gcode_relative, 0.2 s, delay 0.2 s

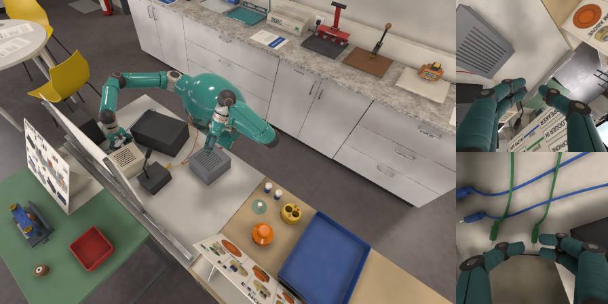R 580 -138 894, 1 1 -100, -100 0 -1, 19, tips 0 -19 129, 12 17 130, -12 18 131. L 403 378 1159, 47 0 -88, 69 62 37, 20, tips 0 19 146, 12 -18 146, -12 -18 146. Base. Camera 795 806 1931, -46 -37 -81, -66 75 3

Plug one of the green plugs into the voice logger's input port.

T1 G91 G1 X-2.3 Y-3.2 Z-16.1 A1.4 B1.4 C-2.2 S20.0
T2 G91 G1 X0.0 Y0.0 Z0.0 A0.0 B0.0 C0.0 S21.0
